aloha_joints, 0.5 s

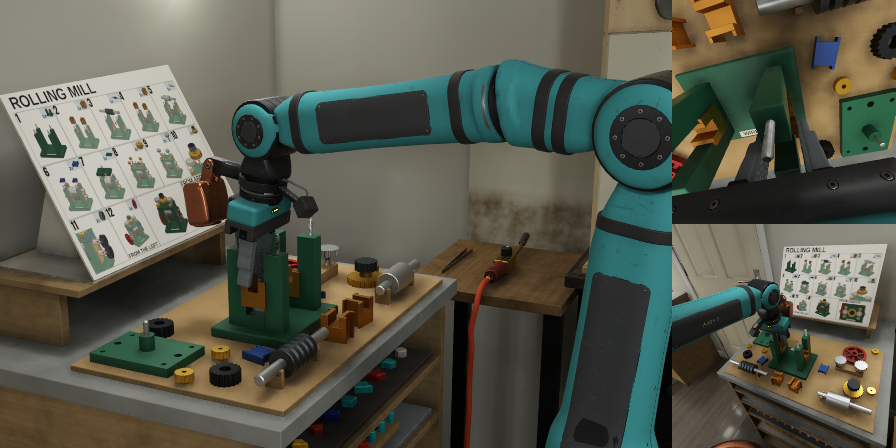R joints 16 -12 112 1 71 -10, 547 -132 106, 16 -2 -99, 11 99 0, 31. Camera -54 1172 576, 33 -91 -27, -94 -34 0
[0.277, -0.212, 1.962, 0.025, 1.232, -0.178, 0.28]

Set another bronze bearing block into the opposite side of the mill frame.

[0.277, -0.210, 1.985, 0.026, 1.206, -0.179, 0.00]
